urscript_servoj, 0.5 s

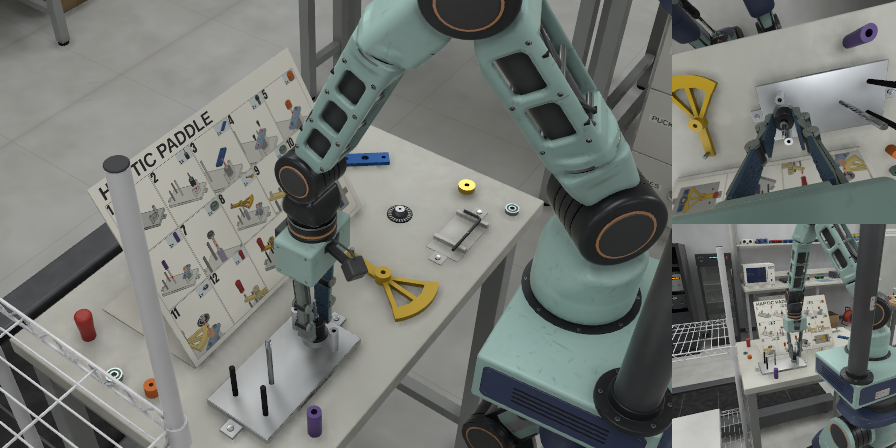R joints -44 27 -26 133 28 25 -4, 355 124 55, 0 0 -100, 3 100 0, 29. Torso joints 377. Base. Camera -88 796 1008, 38 -62 -69, -86 -52 0
servoj([-0.7765, 0.4725, -0.4610, 2.3151, 0.4925, 0.4447, -0.0635])
rq_move(202)
set_torso([0.377])
set_base([0.000, 0.000, 0.0000])

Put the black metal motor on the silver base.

servoj([-0.7768, 0.4752, -0.4595, 2.3151, 0.4935, 0.4416, -0.0624])
rq_move(180)
